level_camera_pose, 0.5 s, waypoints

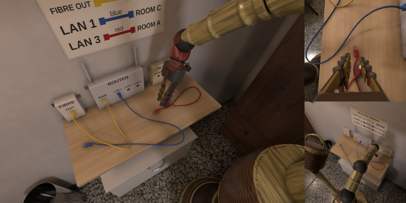R 41 543 448, -28 93 -25, -54 6 84, 25. Camera 624, -1 78 62, 100 1 0
R510636362472593475446506584025

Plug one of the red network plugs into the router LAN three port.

R510639362476595482440500580025
